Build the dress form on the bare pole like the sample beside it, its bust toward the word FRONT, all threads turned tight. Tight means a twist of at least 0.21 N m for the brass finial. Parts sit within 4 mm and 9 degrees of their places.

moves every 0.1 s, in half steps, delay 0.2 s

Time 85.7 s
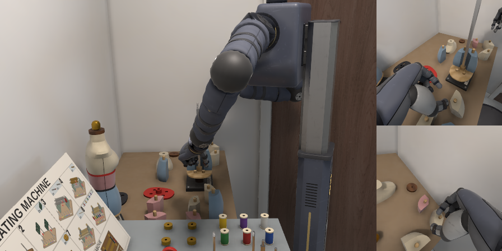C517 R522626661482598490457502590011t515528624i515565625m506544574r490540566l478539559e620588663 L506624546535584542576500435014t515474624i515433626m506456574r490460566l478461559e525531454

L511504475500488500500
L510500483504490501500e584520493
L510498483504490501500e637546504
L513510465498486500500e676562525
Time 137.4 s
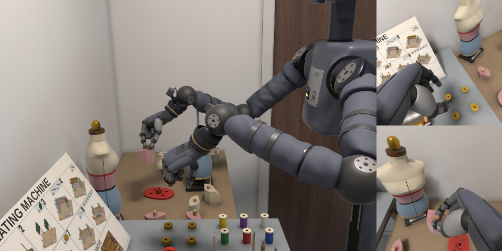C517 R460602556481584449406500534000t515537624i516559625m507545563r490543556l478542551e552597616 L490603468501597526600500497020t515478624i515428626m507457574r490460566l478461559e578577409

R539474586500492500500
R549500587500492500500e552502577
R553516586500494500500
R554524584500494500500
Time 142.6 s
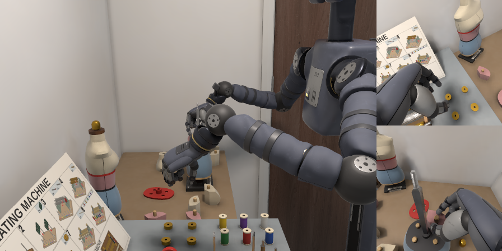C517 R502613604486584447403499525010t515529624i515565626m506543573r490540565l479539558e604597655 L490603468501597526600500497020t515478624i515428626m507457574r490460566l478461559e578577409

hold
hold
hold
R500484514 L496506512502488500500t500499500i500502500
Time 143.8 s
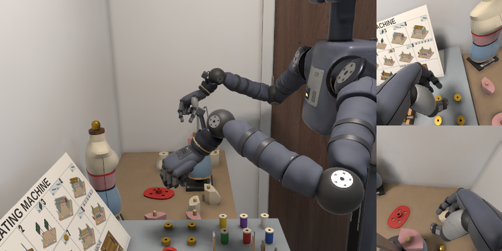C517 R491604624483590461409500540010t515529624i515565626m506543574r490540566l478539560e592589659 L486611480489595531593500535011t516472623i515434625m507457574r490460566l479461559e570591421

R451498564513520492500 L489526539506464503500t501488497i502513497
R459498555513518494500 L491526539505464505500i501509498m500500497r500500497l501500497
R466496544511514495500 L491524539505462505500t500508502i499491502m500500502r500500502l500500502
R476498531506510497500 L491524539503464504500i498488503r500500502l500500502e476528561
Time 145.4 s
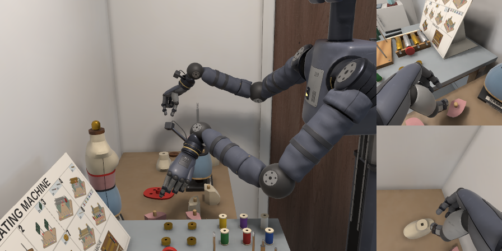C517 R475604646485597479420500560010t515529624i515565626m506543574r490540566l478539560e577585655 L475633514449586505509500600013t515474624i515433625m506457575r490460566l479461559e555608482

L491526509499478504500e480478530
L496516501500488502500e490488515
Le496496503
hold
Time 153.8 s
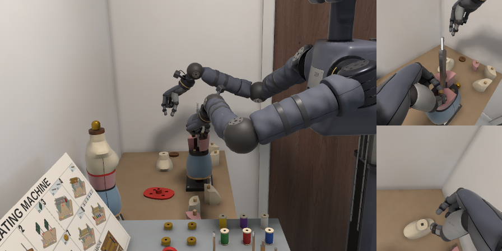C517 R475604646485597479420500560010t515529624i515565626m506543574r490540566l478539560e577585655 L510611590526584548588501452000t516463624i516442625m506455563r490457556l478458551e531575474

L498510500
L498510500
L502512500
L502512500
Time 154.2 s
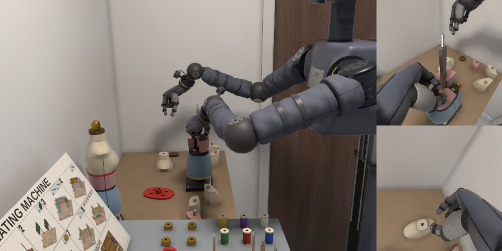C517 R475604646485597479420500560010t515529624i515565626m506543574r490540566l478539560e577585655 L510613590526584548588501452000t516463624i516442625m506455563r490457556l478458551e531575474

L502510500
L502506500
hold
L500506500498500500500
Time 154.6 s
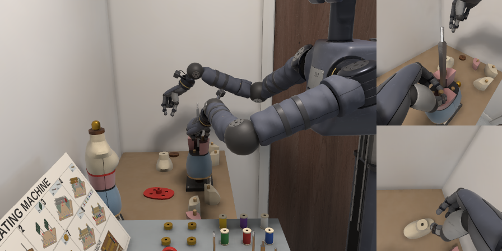C517 R475603646485597479420500560010t515529624i515565626m506543574r490540566l478539560e577585655 L510615590526584549588501452000t516463624i516442625m506455563r490457556l478458551e532576474

hold
Lt500494499i501505499
Lt500498500i500502500
Lt500501500i500499500
Lt500503500i500498500
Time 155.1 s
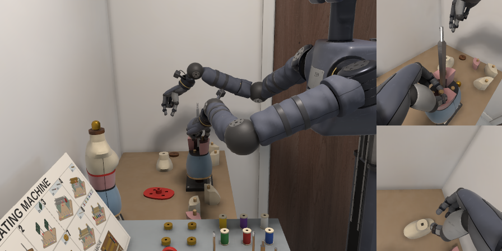C517 R475603646485597479420500560010t515529624i515565626m506543574r490540566l478539560e577585655 L510615590526584548588501452000t517463624i516442625m506455563r490457556l478458551e532576475

Lt500504500i500497500
Lt499504500i499496500
Li499496500
Lt498504500i499496500
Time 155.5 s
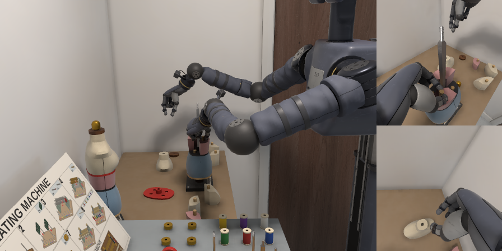C517 R475604646485597479420500560010t515529624i515565626m506543574r490540566l478539560e577585655 L510615590526584548588501452003t518466624i516440625m506455562r490457556l478458551e532576475

L500502498i499496500
L500498498t498504500
L500492500
L500484500
L502478500i500501500m500500502r500501502l500501501
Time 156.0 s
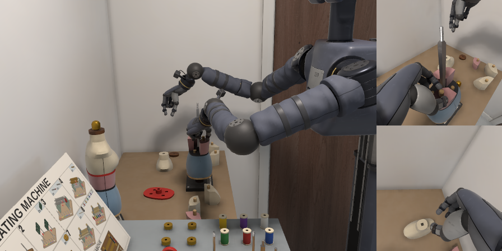C517 R475604646485597479420500560010t515529624i515565626m506543574r490540566l478539560e577585655 L510614590526584548588500452009t516470624i515435624m506455562r490457556l478458551e531576475

L500484498i500501501m500501507r500502506l501502505
Lt500501501i500500501m500501505r500501505l500502504
L500500500m500501508r501503505l501502504
Lr500502504l501501504
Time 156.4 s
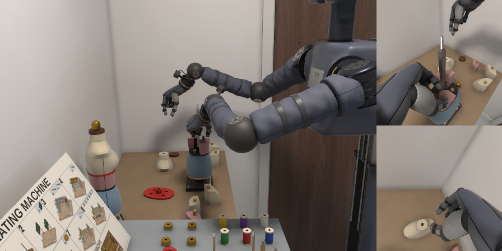C517 R475604646485597479420500560010t515529624i515565626m506543574r490540566l478539560e577585655 L510611590526584548588500452010t516471624i515435625m506456567r490459560l478460554e531574474

L500498498m500500505
L494486483r500500502l500499503
L487476462498502502500t500502500i500498500m500499502r500499502l500500502
L482490433494504503500
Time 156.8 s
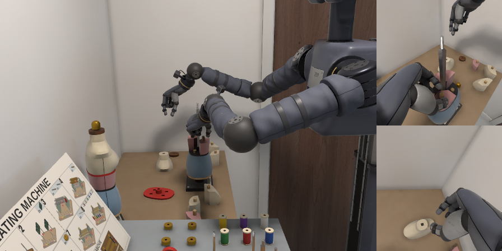C517 R475604647485597479420500560010t515529624i515565626m506543574r490540566l478539560e577585655 L510610589526584548588500452010t515471625i515435626m506457573r490461564l479461558e531574473

L483510411491508505500m500500501e506480426
L484526403489508507500e510480421
L484534403489508507500
L484536403487510506500
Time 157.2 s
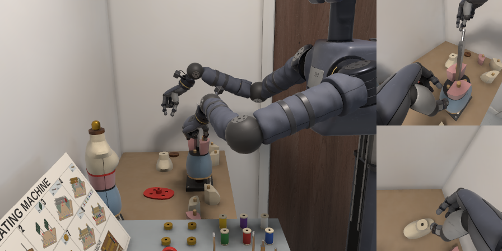C517 R475604646485597479420500560010t515529624i515565626m506543574r490540566l478539560e577585655 L506611571524588541585501448013t515473625i515433626m506457574r490460566l479461560e532569459

L484538403487510506500
L484536403489508507500
L486538403489508507500
L486536403489510509500e530484439
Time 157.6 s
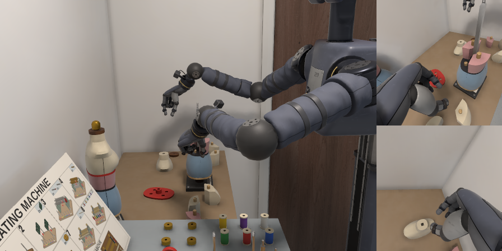C517 R475604646485597479420500560010t515529624i515565626m506543574r490540566l478539560e577585655 L502620549522592532582500443013t515473625i515433626m506457574r490460566l479461560e537568443

L486538403489510509500e529482445
L486538407489508509500
L487540414489508507500
L489542426491506507500
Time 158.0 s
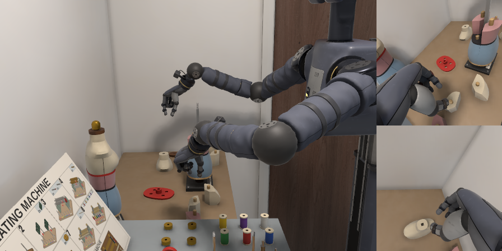C517 R475604646485597479420500560010t515529624i515565626m506543574r490540566l478539560e577585655 L499628528518596523578501437013t515473625i515433626m506457574r490460566l479461560e544566431

L493540443493506505500
L496534467494504503500
L500528486496502503500
L501516496
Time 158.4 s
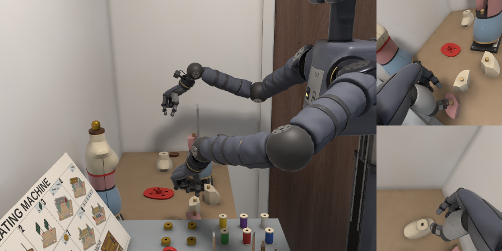C517 R475603646485597479420500560010t515529624i515565626m506543574r490540566l478539560e577585655 L497637515515598517575500434013t515473625i515433626m506457574r490460566l479461560e549566425

hold
hold
hold
L504520502
L505542505t500498500i500501500
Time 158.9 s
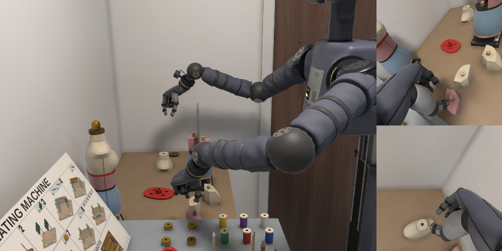C517 R475604646485597479420500560010t515529624i515565626m506543574r490540566l478539560e577585655 L497639514514598516575500433013t515473625i515433626m506457574r490460566l479461560e549567425

L505552507i500502500
L503548504e496518514
L504538502
L504524502
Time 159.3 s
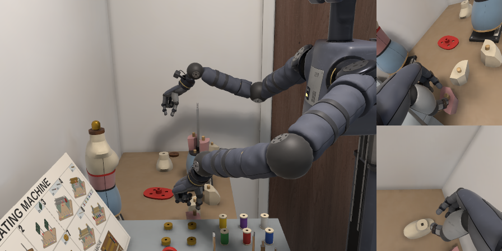C517 R475604646485597479420500560010t515529624i515565626m506543574r490540566l478539560e577585655 L498649515514598516575500433011t515472625i515434626m506457574r490460566l479461560e549572428

L502512502
hold
hold
Lt499495500i500505500
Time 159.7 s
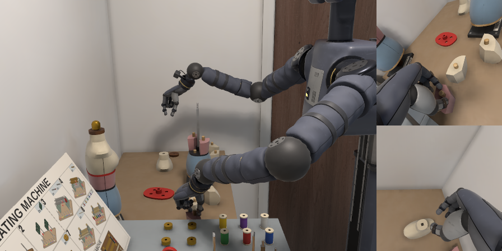C517 R475604646485597479420500560010t515529624i515565626m506543574r490540566l478539560e577585655 L499652516514598516575500433010t515471625i515435626m506457574r490460566l479461560e549573429

hold
Lt499494500i500506500
Lt500494500i500506500
Lt501494500i501506500
Lt500498499i500504499
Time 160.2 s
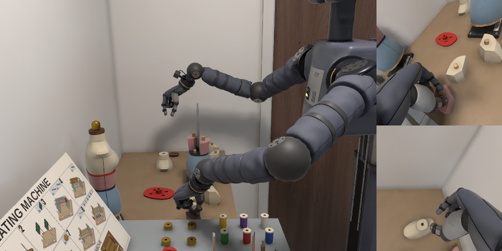C517 R475604646485597479420500560010t515529624i515565626m506543574r490540566l478539560e577585655 L499652516514598516575500433003t515466625i516440626m506457574r490460566l479461560e549573429

Lt501495498i501506498m500500499l500500499
Lt501490496i502510496m500500497r500500497l501500497
Li501509497
Lt501489497m500500497r500500497
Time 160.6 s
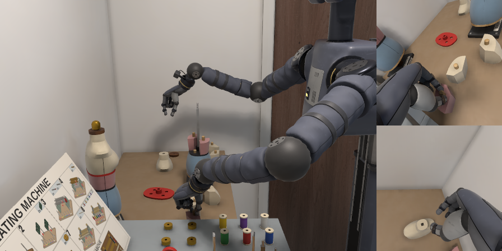C517 R475604646485597479420500560010t515529624i515565626m506543574r490540566l478539560e577585655 L499652516514598516575500433001t515466625i516443626m506457574r490460566l479461559e549573429

Lt501490497i501509497m500500497r500500497l501500497
Lm500500497
hold
L500496500m500500497r500500497l500500498
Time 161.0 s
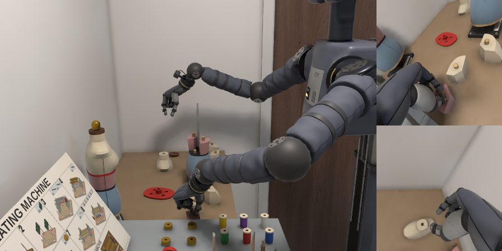C517 R475604646485597479420500560010t515529624i515565626m506543574r490540566l478539560e577585655 L499652516514598516575500433000t514464624i516443626m507456570r490460562l479461555e549573429

L500476502
L499452508
L496434528500502500500m500500497r500499498l500499499
L494426550498506500500
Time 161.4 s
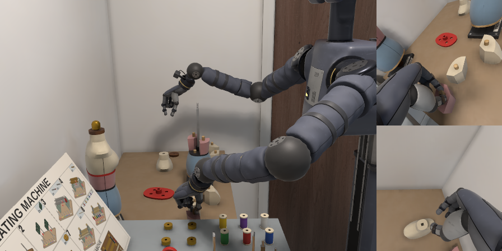C517 R475604646485597479420500560010t515529624i515565626m506543574r490540566l478539560e577585655 L498648516514598516575500433000t514464624i516443626m507456567r490460559l479461553e548571428

L491430571500508500500
L489438583500506500500m500499498r499499499l500499499e455478553
L487440587500506500500e454476561
L487440585500506500500e457478565
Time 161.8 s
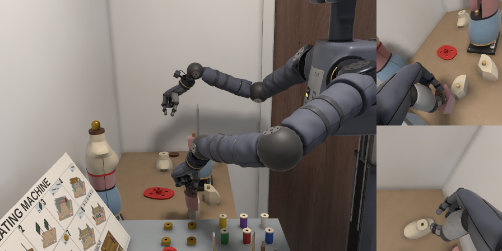C517 R475604646485597479420500560010t515529624i515565626m506543574r490540566l478539560e577585655 L497634528514598515572500430000t514464624i516443626m507456564r490459557l479460552e541567436

L489440585500508500500t502491497r500498499l500499499e461478568
L489442585500508500500e465476568
L489442587500506500500e468476573
L489444587500506500500e472476577
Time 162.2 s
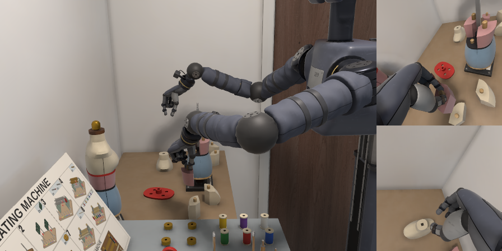C517 R475604646485597479420500560010t515529624i515565626m506543574r490540566l478539560e577585655 L494620547515598514568500427001t515464624i516443626m507455563r490458556l478459551e532561451

L490448590500506500500e475474581
L492452592502506500500
L500468593502506502500
L510488590500506502500
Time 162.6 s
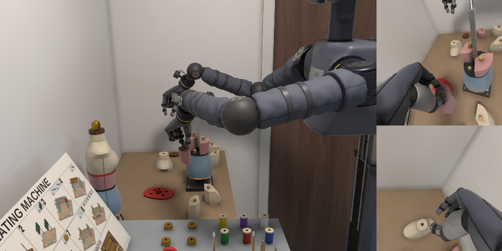C517 R475604646485597479420500560010t515529624i515565626m506543574r490540566l478539560e577586655 L492609567516598513564499424001t515465624i516443626m507455563r490457556l478458551e527556469

L523502574
L531512554
L530514536502500500500
L521510521e502502514
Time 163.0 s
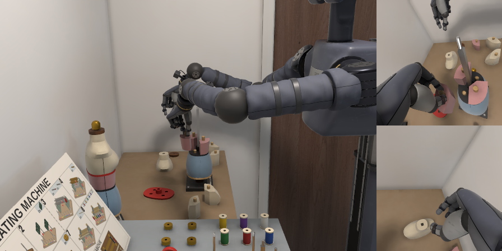C517 R475604647485597479420500560010t515529624i515565626m506543574r490540566l478539560e577586655 L495607585516598512562499421001t515464624i516443626m507455563r490457556l478458551e526557483

L511506509e501498506
Le500498502
hold
hold
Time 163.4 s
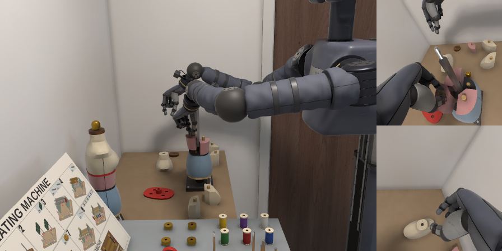C517 R475604646485597479420500560010t515529624i515565626m506543574r490540566l478539560e577585655 L499609589516598513562500421001t515464624i516443626m507455563r490457556l478458551e526557486

hold
hold
L500498498
hold
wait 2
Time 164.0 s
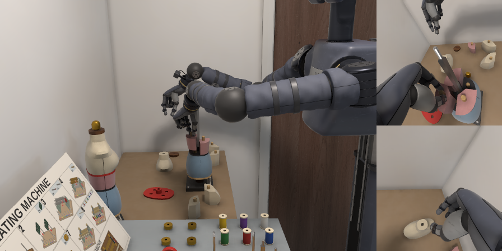C517 R475604646485597479420500560010t515529624i515565626m506543574r490540566l478539560e577585655 L499609589516598513562500421001t515464624i516443626m507455563r490457556l478458551e526557485

L504500501500494500500
L508502503502488500500
L508504503502486502500
L508504501500486502500
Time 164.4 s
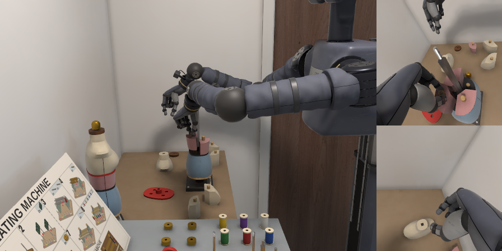C517 R475604646485597479420500560010t515529624i515565626m506543574r490540566l478539560e577585655 L500609589516598514565501424001t515464624i516443626m507455563r490457556l478458551e526557485

L508504501500486502500
L508504503502486500500
hold
L502500500500498500500
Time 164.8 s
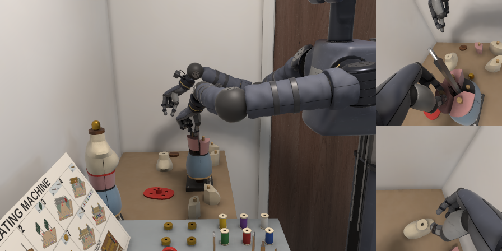C517 R475604646485597479420500560010t515529624i515565626m506543574r490540566l478539560e577585655 L501610590513598517573502432001t515464624i516443626m507455563r490457556l478458551e526557485

hold
hold
L502500498
L502502496502500502500
L500506498
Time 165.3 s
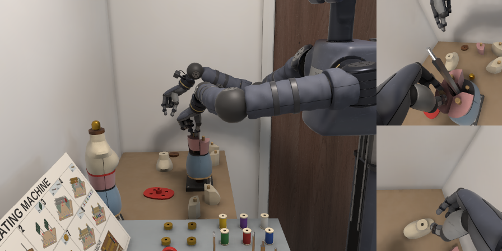C517 R475604646485597479420500560010t515529624i515565626m506543574r490540566l478539560e577585655 L501610590513598517574502432001t515464624i516443626m507455563r490457556l478458551e526557485

L500510498
L500512500
L500510500
L502510500
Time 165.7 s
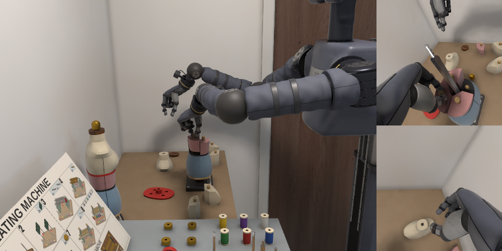C517 R475604646485597479420500560010t515529624i515565626m506543574r490540566l478539560e577585655 L502612590512598517574503432001t515465624i516443626m507455563r490457556l478458551e527559485

L502512500e500498502
hold
hold
hold
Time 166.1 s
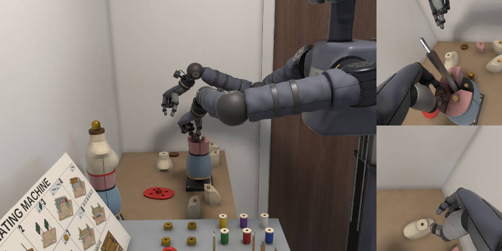C517 R475604646485597479420500560010t515529624i515565626m506543574r490540566l478539560e577585655 L502614590512598517574503432001t515465624i516443626m507455563r490457556l478458551e527559485

Lt501495499i501505498
Lt500501500i500501500
Lt500502500i500498500
Lt500503500i499497500
Lt500503500i499496500
Lt500505500i499494500m500500502r500501502l500501501
Lt500503500m500500504r500503503l501503503
Lm500501504r500502506l501502505
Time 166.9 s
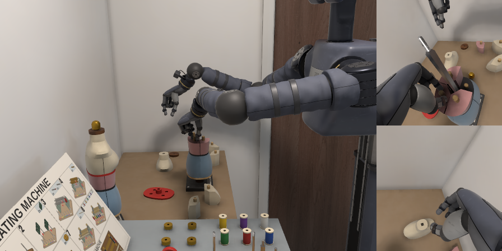C517 R475604646485597479420500560010t515529624i515565626m506543574r490540566l478539560e577585655 L502614590512598517574503432006t514468624i515439626m507455563r490457556l478458551e527559485

Lm500501507r500501504
Lm499500504r500500503l500500502
L502496498m499499504r500500502l500499503
L502490498m500500502r500500502
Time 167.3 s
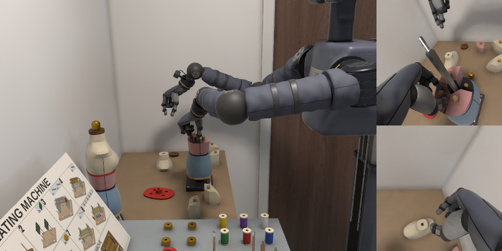C517 R475604646485597479420500560010t515529624i515565626m506543574r490540566l478539560e577585655 L502614590512598517574503432010t514471624i515435626m507456569r490459561l479461556e527559485

L500484500m500500502r500500502
L500478500m500500502r500500502l500500501
L500482500m500500502r500500502
Lr500500502l500501501
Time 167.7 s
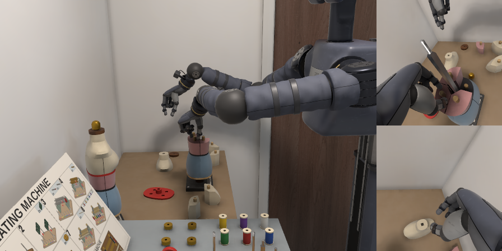C517 R475604646485597479420500560010t515529624i515565626m506543574r490540566l478539560e577585655 L502611590512598517574503432010t514471624i515434626m506456572r490460564l478460558e526557485

L500498498
hold
Ll501500501
Re497510492
R500498500e489532472
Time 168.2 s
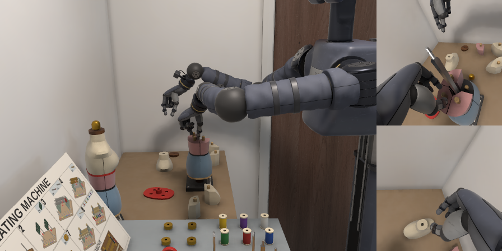C517 R475604646485597479420500560010t515529624i515565626m506543574r490540566l478539560e577585655 L502610590512598517574503432010t514471624i515434626m506456574r490460566l478461559e526557485

Re484548456
Re479548447 L498500500
Re477546443
Re476542438
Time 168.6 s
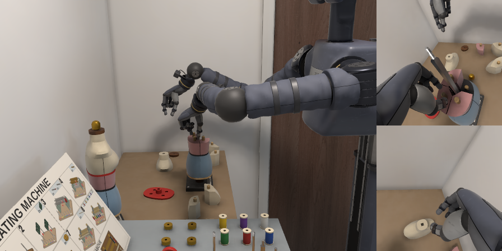C517 R475603646485597479420500560010t515529624i515565626m506543574r490540566l478539560e574594647 L502610590512598517574503432010t514471624i515434626m506456574r490460566l479461560e526557485

Re472536436
Re470530434
Re475522444
hold
